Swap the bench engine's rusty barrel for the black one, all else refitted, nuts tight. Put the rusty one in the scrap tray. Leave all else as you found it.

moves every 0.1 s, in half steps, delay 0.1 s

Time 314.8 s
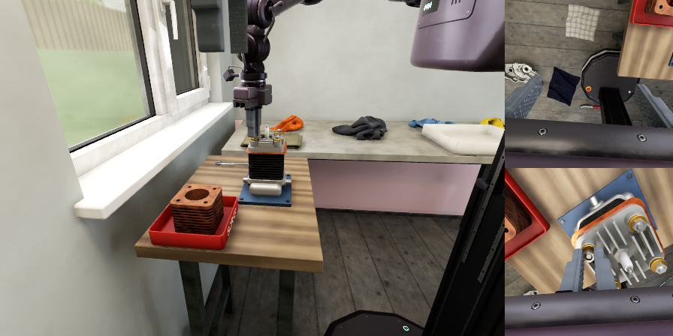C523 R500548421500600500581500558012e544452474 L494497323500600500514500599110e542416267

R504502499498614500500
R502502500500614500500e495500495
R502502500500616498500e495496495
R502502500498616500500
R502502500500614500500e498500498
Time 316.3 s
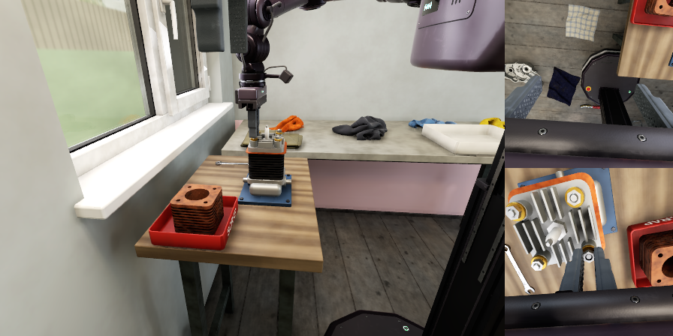C523 R500548421500600500474500404012e544454474 L494497323500600500514500599110e542416267

R502500500500500500508
hold
hold
hold
hold
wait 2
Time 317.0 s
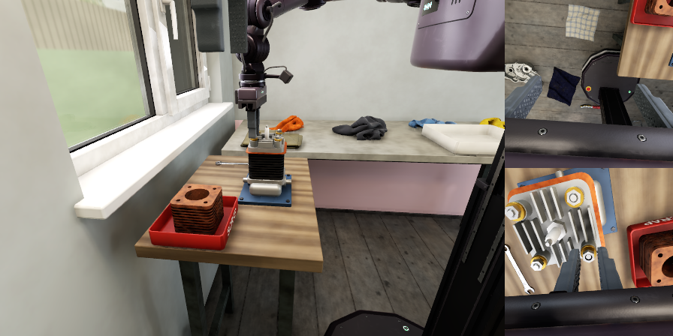C523 R499548421500600500474500404020e544454474 L494497323500600500514500599110e542416267

R504500501500474500500
R504500501500428500500e495486493
R502498500500398502500
R502498498500388502500
R502498500500386500500e494478489
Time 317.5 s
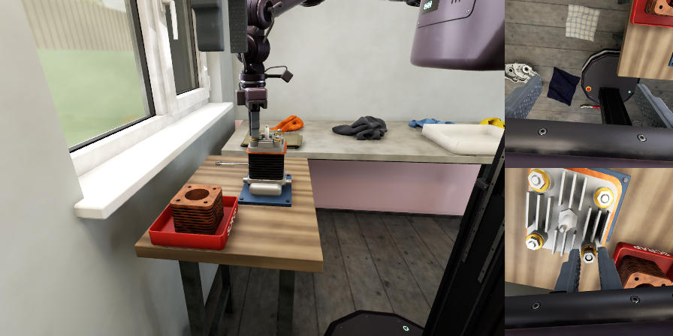C523 R500549421500600500540500408020e544451473 L494497323500600500514500599110e542416267

R502498500500386500500
R502498500500384500500
R502500502500386500500e494480489
R502498502500386500500
R502498500500386502500e493472483
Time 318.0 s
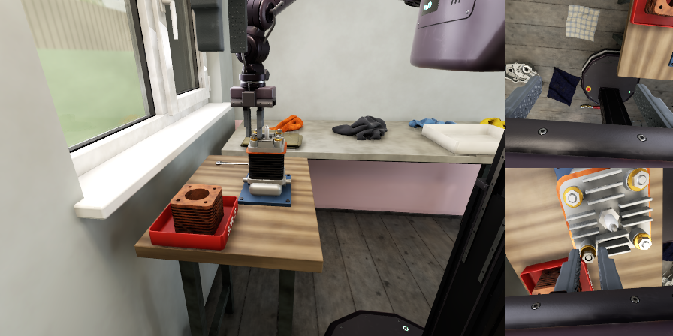C523 R500548421500600500600500494020e543444471 L494497323500600500514500599110e542416267

R502498500500386502500
R502498500500386500500
R504500499500386500500e495500493
R502498502500386500500e498506500
R502500502500386500500e498506500
